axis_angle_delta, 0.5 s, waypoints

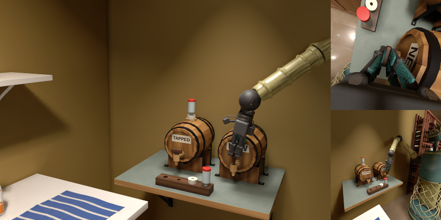R 719 -300 172, 21 -4 -98, 0 -100 4, 12. Camera 406 1015 613, 43 -88 -20, -90 -44 1

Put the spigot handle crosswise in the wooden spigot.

position: 0.0 -0.1 -1.2; rotation: 0.96 0.29 -0.01 0.5; gripper: 0.0
